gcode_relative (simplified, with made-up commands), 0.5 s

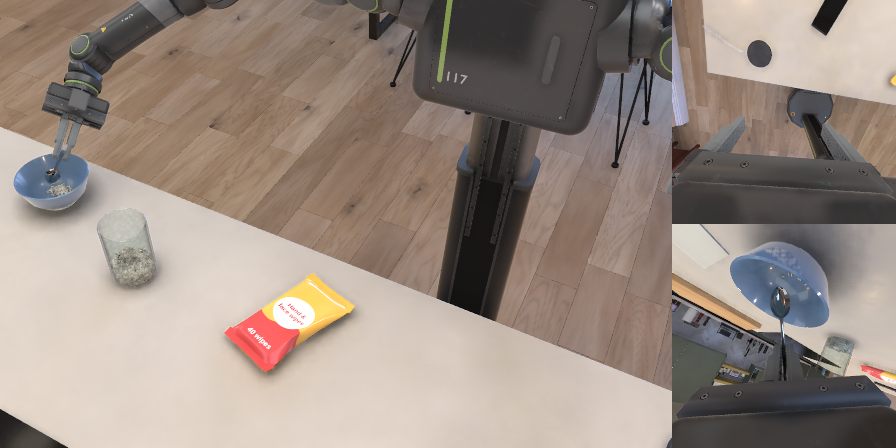R 334 -746 121, 85 17 -49, -43 76 -48, 6. L 311 319 383, 0 0 -100, 0 -100 0, 110. Camera 1096 121 965, -66 -27 -70, -39 92 1

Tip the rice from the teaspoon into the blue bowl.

T1 G91 G1 X-13.9 Y-5.2 Z-2.5 A6.8 B-15.6 C-4.8 S3.8
